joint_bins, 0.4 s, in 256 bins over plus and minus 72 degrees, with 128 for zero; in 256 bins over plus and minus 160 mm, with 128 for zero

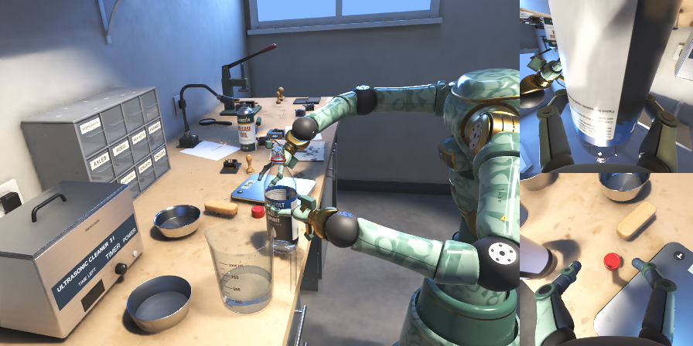R joints 96 7 -96 69 71 -41 124, 556 117 97, 54 49 -68, 64 -77 -5, 52, tips 0 -32 96, 0 31 97. L joints 15 60 -10 103 -46 20 18, 484 256 120, 82 -58 0, 58 82 0, 58, tips 0 35 97, 0 -34 97. Torso joints 336. Camera 312 976 519, 26 -88 -41, -96 -25 -7

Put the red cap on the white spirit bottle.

124 121 123 124 110 121 153 160 128 128 128 128 128 128 130 137 127 133 130 124 135 123 128 127 127 128 128 127 128
